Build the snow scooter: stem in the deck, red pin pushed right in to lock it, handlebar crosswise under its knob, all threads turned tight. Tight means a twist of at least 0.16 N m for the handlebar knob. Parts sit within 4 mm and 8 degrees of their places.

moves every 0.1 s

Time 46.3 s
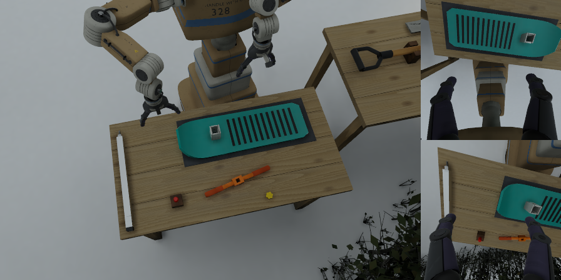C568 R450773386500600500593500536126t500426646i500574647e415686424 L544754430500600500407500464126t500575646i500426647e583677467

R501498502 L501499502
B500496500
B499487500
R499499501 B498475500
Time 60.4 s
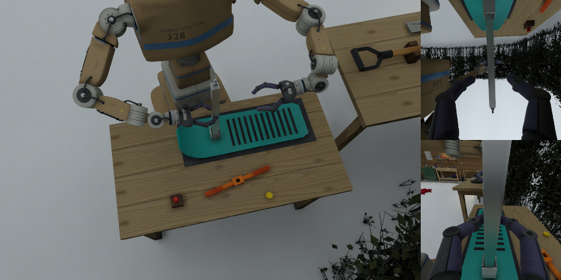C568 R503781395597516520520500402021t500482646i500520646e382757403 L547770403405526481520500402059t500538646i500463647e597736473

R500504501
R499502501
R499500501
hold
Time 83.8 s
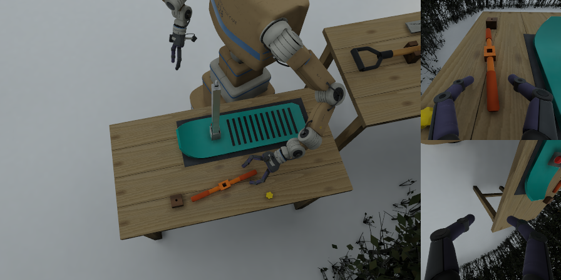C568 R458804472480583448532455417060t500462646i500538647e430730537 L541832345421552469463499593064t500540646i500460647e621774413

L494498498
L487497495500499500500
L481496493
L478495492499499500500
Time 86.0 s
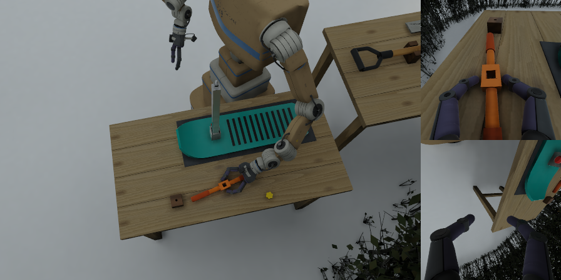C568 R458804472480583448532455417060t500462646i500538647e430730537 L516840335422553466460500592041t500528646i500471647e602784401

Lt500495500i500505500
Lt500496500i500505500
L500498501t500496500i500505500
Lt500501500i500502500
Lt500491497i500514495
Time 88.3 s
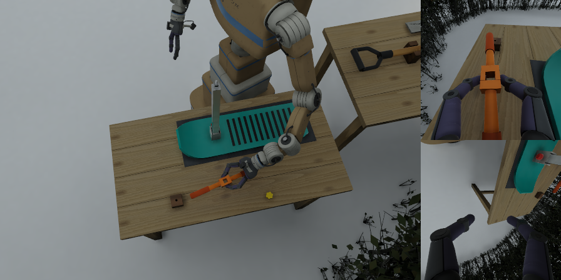C568 R458784472480583448532455417060t500462646i500538647e431723540 L516820334422553466460500592027t500522645i500478646e596769405

L502490499498501499500
L504480494495502499500
L505466491491504498500
L505456492487506496500
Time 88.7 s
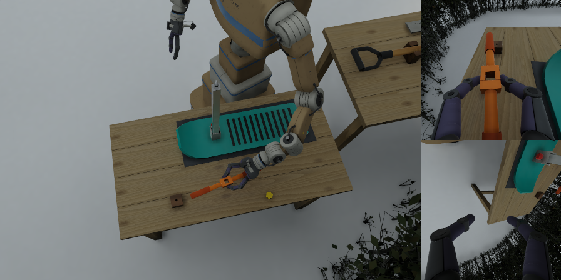C568 R458784472480583448532455417060t500462646i500538647e431723540 L517813332422552465463506593027t500522645i500478646e598767404

L503449498484509493500
L500446504482513491500
L495446510483516490500
L491445514484518491500
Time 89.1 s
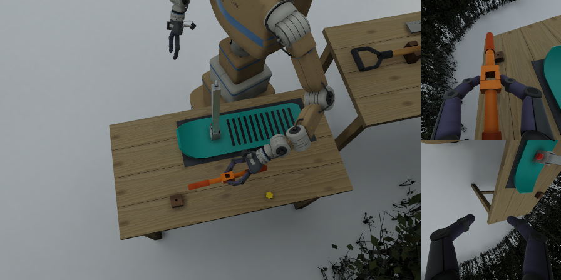C568 R458784472480583448532455417060t500462646i500538647e431723541 L517793333422553466481532593027t500522645i500478646e606760399

L488446516487518492500
L486445518490519493500
L484445518493519495500
L483445518496518496500
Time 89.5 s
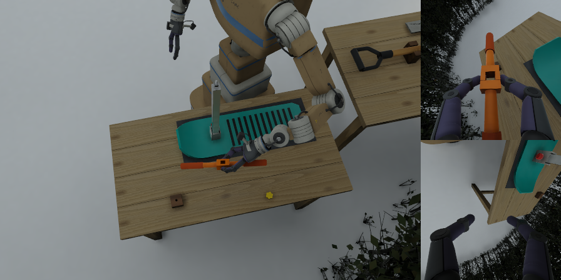C568 R458784472480583448532455417060t500462646i500538647e431723541 L511771340420556478509547588027t500522645i500478646e607747387

L482445518498518497500
L482445518501518498500
L482445518504518498500
L482446518506517499500
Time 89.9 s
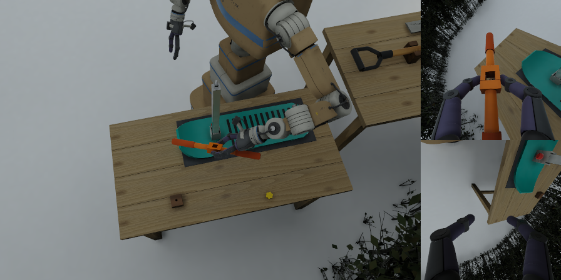C568 R458784472480583448532455417060t500462646i500538647e431723541 L503750347420560498532546583027t500522645i500478646e603727374

L482446518507517501500
L483446519509517502500e490415495
L484445520511518502500e484419500
L482447524512519502500e474437501
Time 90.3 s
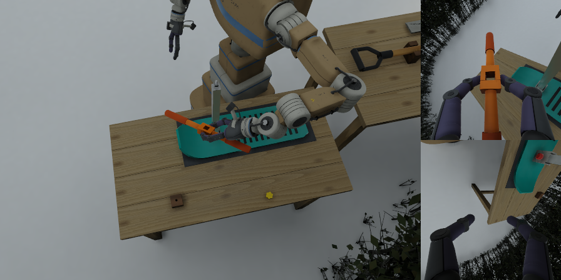C568 R458784472480583448532455417060t500462646i500538647e431723540 L496730356423558524552537577027t500522645i500478646e598695371

L483451527512520503500
L485455531512522503500
L489461535511523501500
L493469538510524499500
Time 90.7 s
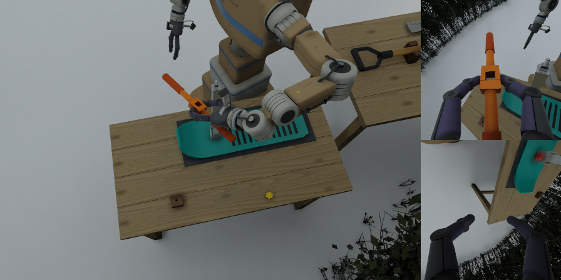C568 R458784472480583448532455417060t500462646i500538647e431723540 L490712368434551555573526564027t500522645i500478646e586681371

L497480542508524496500
L501491543506523493500
L504498542504522491500
L506503538502519490500
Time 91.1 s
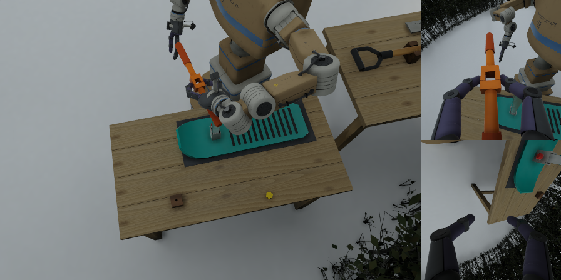C568 R458784472480583448532455417060t500462646i500538647e431723540 L491707385461550577592513538027t500522645i500478646e573675372

L506506531501515491500
L506506524500512492500
L504504516500508494500
L503502510500505496500
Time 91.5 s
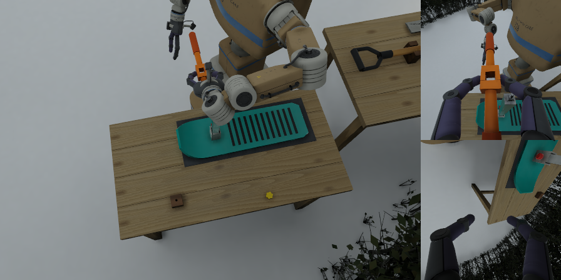C568 R458784472480583448532455417060t500462646i500538647e431723540 L493710396481553583598502521027t500522645i500478646e566672374

L502500505
L501499503
hold
hold
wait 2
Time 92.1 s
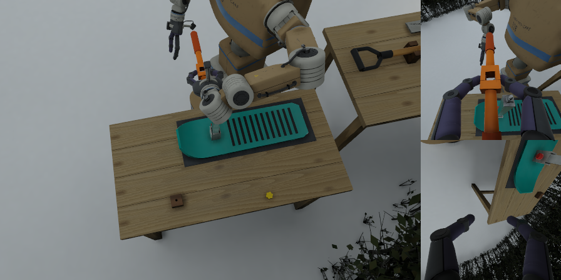C568 R458784472480583448532455417060t500462646i500538647e431723540 L494711397484553583598500519027t500522645i500478646e565672374

hold
L502498502
hold
hold
hold
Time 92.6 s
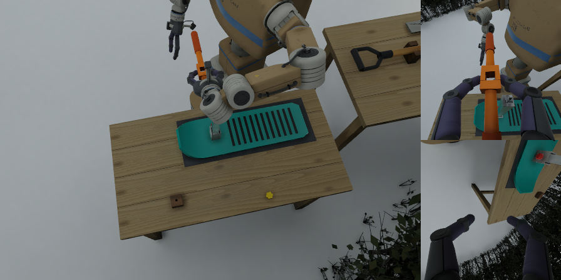C568 R458784472480583448532455417060t500462646i500538647e431723540 L494711397483553583598500519027t500522645i500478646e565672374

L508500500
L516501497
L523502495500500499500
L524503495
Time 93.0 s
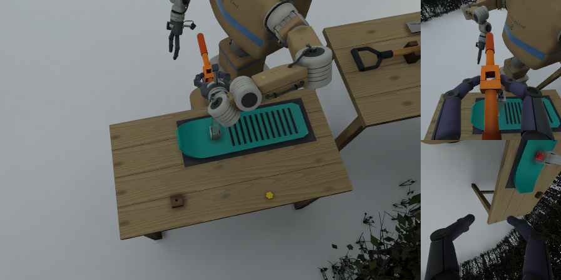C568 R458784472480583448532455417060t500462646i500538647e431723540 L501712395484553583598500519027t500522645i500478646e569671374

L520505496
L514506498
L508507499
L503508501499501500500
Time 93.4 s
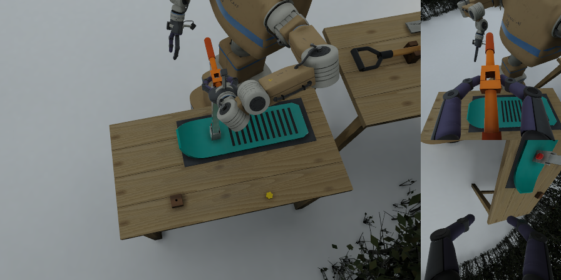C568 R458784472480583448532455417060t500462646i500538647e431723540 L505715393484553583598500519027t500522645i500478646e573671375

L501510502
L500512502
L501513501
L501512502
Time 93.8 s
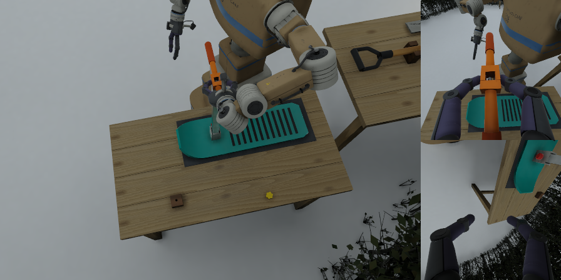C568 R458784472480583448532455417060t500462646i500538647e431723540 L505721393484553583598500519027t500522645i500478646e573672374

L501511502
L501509502
L501507501
L500505501
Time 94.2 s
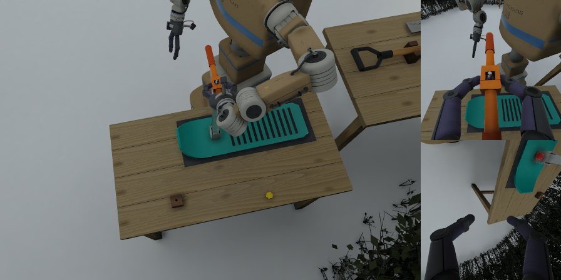C568 R458784472480583448532455417060t500462646i500538647e431723540 L505725393484553583598500519027t500522645i500478646e572673373

L500503502
hold
L501499502
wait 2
Lt500487495i500520493
L501497502t500501500i500501500
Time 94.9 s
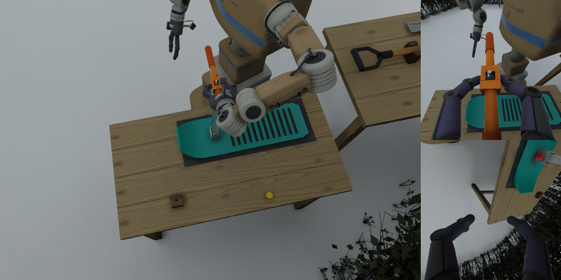C568 R458784472480583448532455417060t500462646i500538647e431723540 L505726393484553583598500519028t500522645i500478646e572674373

L501493502t500502500i500498500
L501488502t500504500i500496500
L501481501t500510500i500490500
L501475498499498501500t500513500i500488500
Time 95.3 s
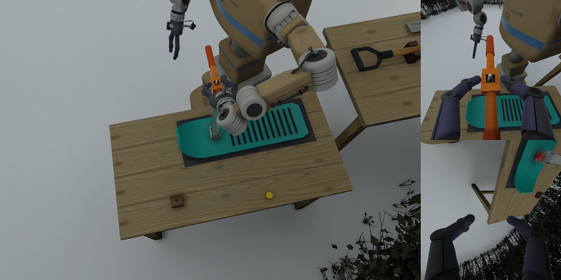C568 R458784472480583448532455417060t500462646i500538647e431723540 L505722393484553583598500519038t500527646i500473646e573672374

L503472489498495505500t500509500i500491500
L506474478497490511500
L512480468496486517500
L519487461494483521500
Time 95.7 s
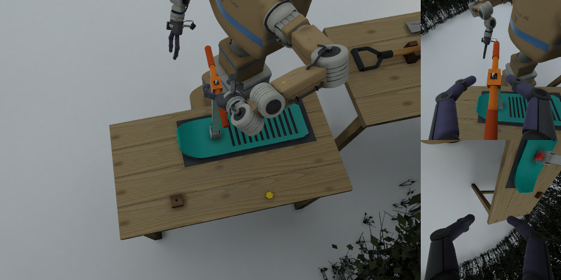C568 R458784472480583448532455417060t500462646i500538647e431723540 L507712384466553578594515531055t500536646i500464646e583672375

L528495461493482522500
L536502465492482521500
L542512472491485516500
L545521479490487510500
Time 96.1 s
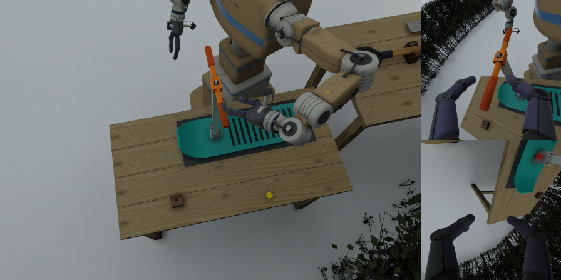C568 R458784472480583448532455417060t500462646i500538647e431723541 L520713368434545560575544550056t500536646i500464646e605683378

L545530485490490504500
L545535489491492500500
L544538490491493497500
L542540491491493495500
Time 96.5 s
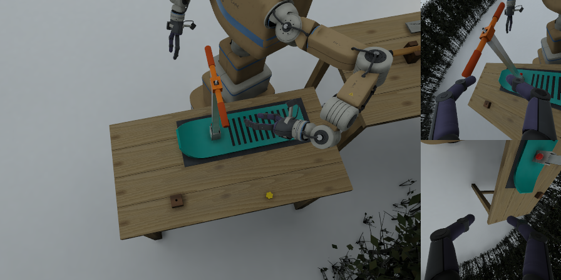C568 R458784472480583448532455417060t500462646i500538647e431723541 L537727361425549545566553553056t500536646i500464646e618688386

L540541492491494493500e512491516
L539542492491495492500
L537543492491496491500
L536544492491497491500
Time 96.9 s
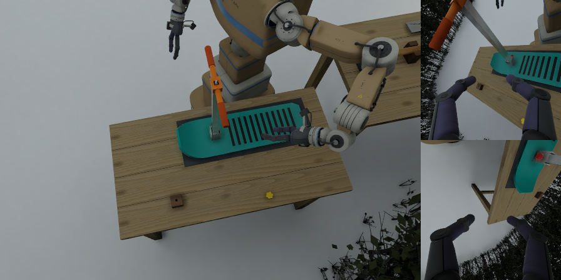C568 R458784472480583448532455417060t500462646i500538647e431723541 L553745356427560532567554551056t500536646i500464646e623686391

L535544492491497490500
L534544491491498489500
L533544491492499488500
L532544490492499488500
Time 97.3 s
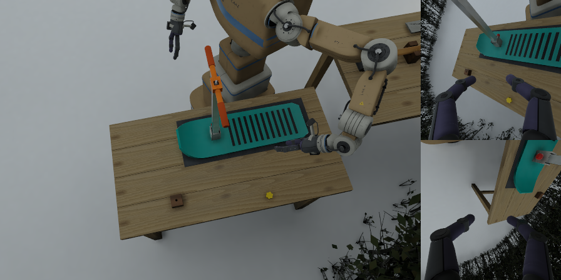C568 R458784472480583448532455417060t500462646i500538647e431723541 L568765351436573523573550547056t500536646i500464646e622686391

L531544489491500488500
L531544488491501487500
L531544487492502486500
L532545486492503484500
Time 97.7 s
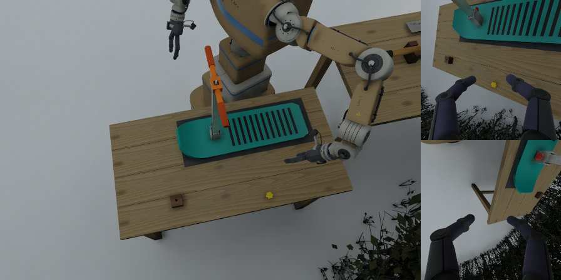C568 R458784472480583448532455417060t500462646i500538647e431723541 L581784345449585514581542541056t500536646i500464646e620690386

L531544485491505484500
L531543484491506483500
L531541482492508483500
L532542481492509482500
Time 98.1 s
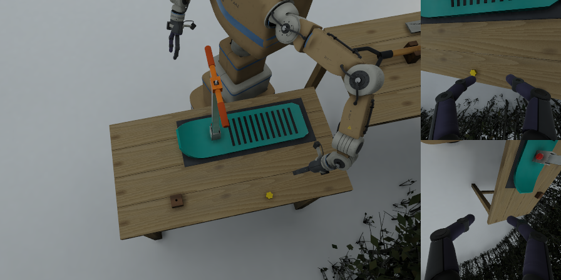C568 R458784472480583448532455417060t500462646i500538647e431723541 L594803338471595508592526529056t500536646i500464646e613698379

L529538482493510483500
L527532485494510484500
L523526488495510486500
L517519491496508489500
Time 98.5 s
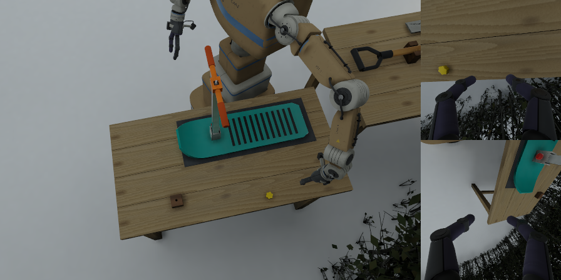C568 R458784472480583448532455417060t500462646i500538647e431723541 L606817331493600502599507513056t500536646i500464646e606709374

L511511495498506493500
L507505498499503496500
L503501500499501498500
hold
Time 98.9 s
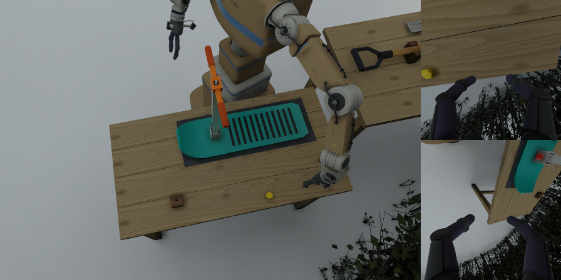C568 R458784472480583448532455417060t500462646i500538647e431723541 L610821329500600501600500508056t500536646i500464646e604713373

hold
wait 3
L499498501
hold
hold
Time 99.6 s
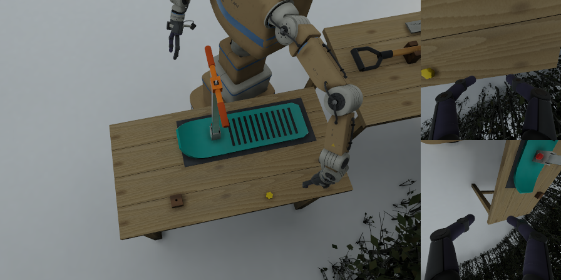C568 R458784472480583448532455417060t500462646i500538647e431723541 L609821329500600500600500508056t500536646i500464646e604713372

hold
B498500495
B494500482
B489500465
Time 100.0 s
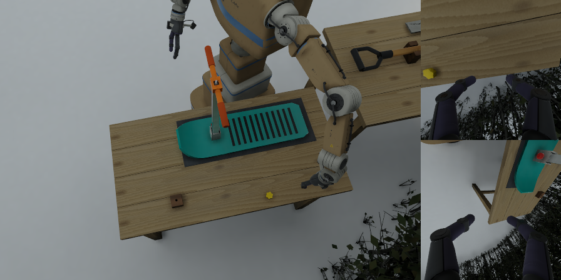C568 R458784474479583448530455416060t500462646i500538647e433723543 L606821328500600500600500506056t500536646i500464646e602713372

L501498502 B484501449
B480501438
B478501433
B478501434
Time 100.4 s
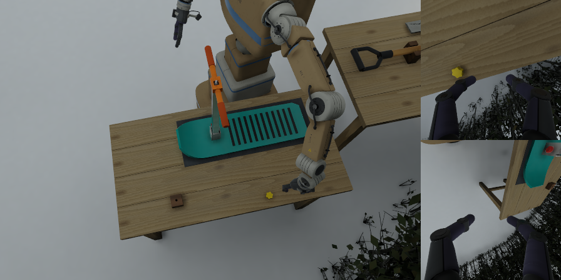C568 R462784491471583452517455412060t500462646i500538647e448723563 L585821323500600500599500489056t500536646i500464646e587713367

L500498501 B481501442
B486500457
B492500475
hold
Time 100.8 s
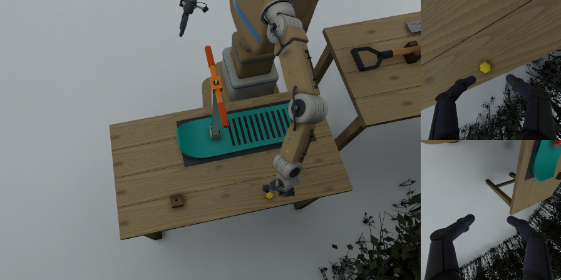C568 R467784504465583456505455411060t500462646i500538647e462723578 L567821321500600500597500477056t500536646i500464646e575713365

hold
hold
hold
hold
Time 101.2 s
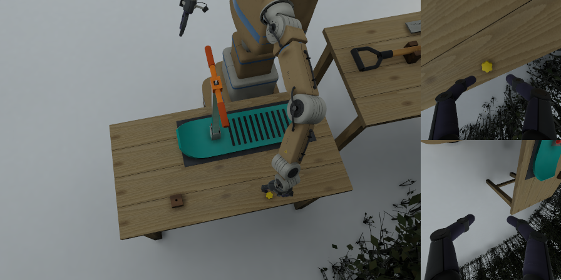C568 R467784504465583456505455411060t500462646i500538647e462723578 L566821321500600500597500476056t500536646i500464646e575713364

hold
hold
hold
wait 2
L498508502t500495500i500505500
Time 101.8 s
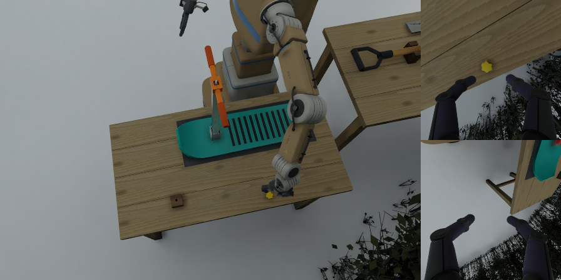C568 R467784504465583456505455411060t500462646i500538647e462723578 L566821321500600500597500477056t500536646i500464646e575713364

L496519503500501500500
L494526504i500505500
L495527504499501500500t500496500i500505500
L496524503499501500500t500496500i500505500
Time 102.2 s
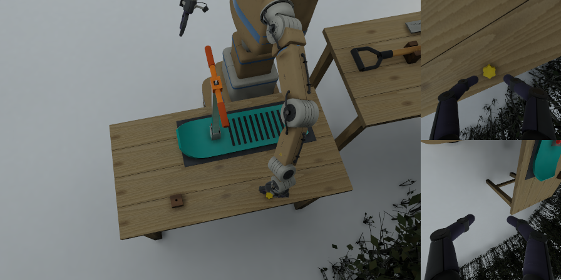C568 R467784504465583456505455411060t500462646i500538647e462723578 L564831322500600500597500475045t500531646i500469647e571722365

L499519502t500496500i500505500
L500513502t500496500i500505500
L501508502t500496500i500505500
L501504501t500496500i500505500
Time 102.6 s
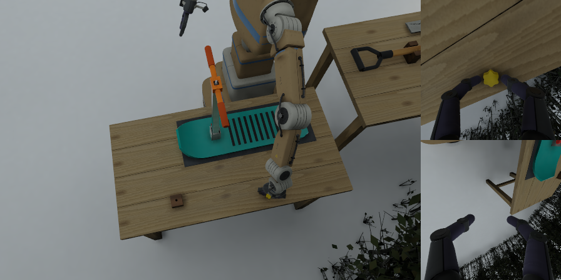C568 R467784504465583456505455411060t500462646i500538647e462723578 L564838322500600500597500475034t500526646i500475646e568729366

L500501501t500496500i500505500
Lt500496500i500505500
Lt500496500i500505500
Lt500496500i500505500
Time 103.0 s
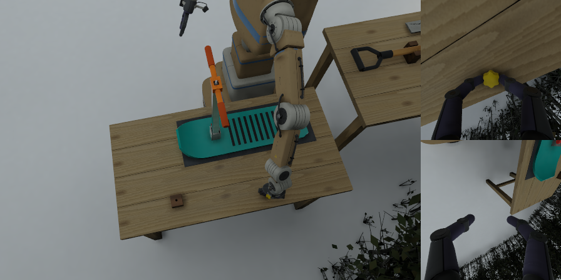C568 R467784504465583456505455411060t500462646i500538647e462723578 L563839322500600500597500475024t500521646i500480647e567730367

Lt500492497i500513495
Lt500483493i500526488
Lt500476488i500536480
hold
R501495501e500497499 L501494502t500476489e499499501
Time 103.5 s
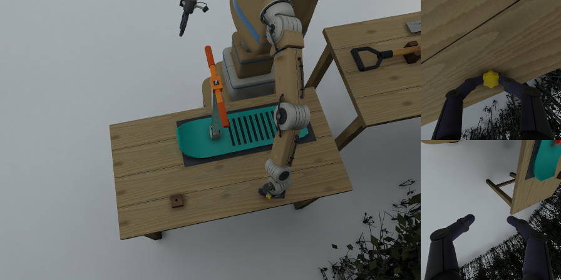C568 R467784504465583456505455411060t500462646i500538647e462723578 L563839322500600500597500475021t500519645i500482646e567730367

R501488501e501491500 L501487502i500536481e500494501
R501480501e501483500 L501479501e500487502
R501474501e500476499 L501473502e501480501
R501471501e500473498 L501471502e502476500
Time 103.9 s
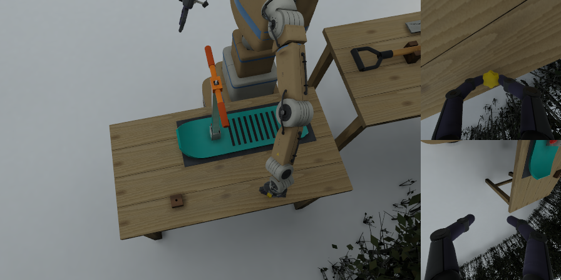C568 R467776504465583456505455411060t500462646i500538647e463716578 L563830322500600500597500475021t500519645i500482646e568724367

R501473501e500476499 L501473502e501479500
R501478501e501481500 L500477502e498484501
R501480501e501482500 L501479502e497486502
R501478501e501480500 L501477502e499483501
